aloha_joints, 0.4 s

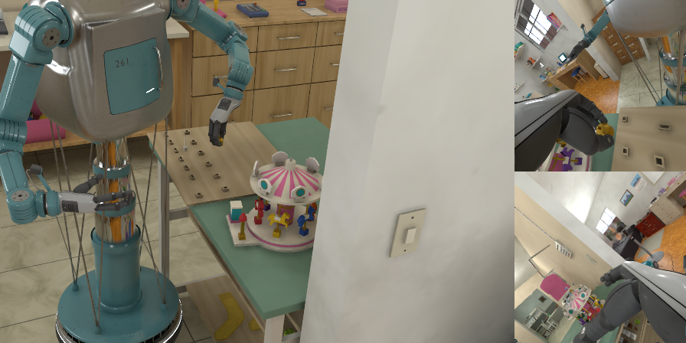R joints -12 19 24 86 118 -75 -7, 347 -285 242, 6 100 6, 100 -5 -2, 96, tips 15 -12 123, 21 106 124, 4 106 125. L joints 10 59 -36 126 69 -57 -33, 290 193 183, 0 1 -100, -24 97 1, 20, tips 15 -28 124, 21 -64 125, 4 -63 125. Torso joints 466. Base. Camera 1417 -1162 1084, -50 71 -50, 79 61 7
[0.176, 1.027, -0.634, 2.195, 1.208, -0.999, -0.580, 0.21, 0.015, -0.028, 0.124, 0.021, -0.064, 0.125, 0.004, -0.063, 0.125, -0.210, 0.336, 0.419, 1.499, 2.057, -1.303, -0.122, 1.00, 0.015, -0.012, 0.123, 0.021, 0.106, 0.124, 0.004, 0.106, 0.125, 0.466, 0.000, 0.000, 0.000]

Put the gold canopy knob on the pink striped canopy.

[0.495, 0.816, -0.624, 1.996, 1.153, -1.201, -0.350, 0.05, 0.016, -0.044, 0.120, 0.021, -0.054, 0.122, 0.004, -0.057, 0.123, -0.210, 0.336, 0.420, 1.499, 2.058, -1.303, -0.123, 1.00, 0.015, -0.012, 0.123, 0.022, 0.106, 0.124, 0.004, 0.106, 0.125, 0.466, 0.000, 0.000, 0.000]
